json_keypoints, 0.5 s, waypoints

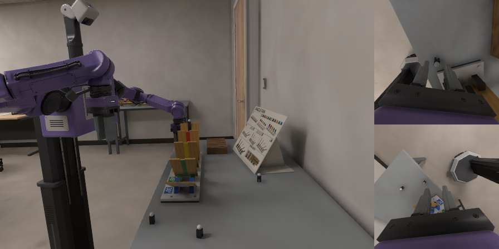R 371 -340 300, 0 0 -100, -94 33 0, 30. L 373 439 64, 0 0 -100, 95 -32 0, 38. Base. Camera 806 -1020 472, -25 95 -19, 97 24 -5
{"right": {"points": [370.5, -340.4, 419.7, 394.4, -348.2, 299.8, 347.3, -331.7, 299.7]}, "left": {"points": [372.4, 439.6, 183.7, 400.2, 430.0, 63.7, 344.9, 448.7, 63.7]}, "base": [0.0, 0.0, 0.000]}

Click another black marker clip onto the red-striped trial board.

{"right": {"points": [370.8, -340.2, 419.7, 394.7, -348.1, 299.7, 347.5, -331.5, 299.6]}, "left": {"points": [373.3, 439.1, 138.2, 393.7, 431.9, 18.2, 352.5, 446.3, 18.3]}}
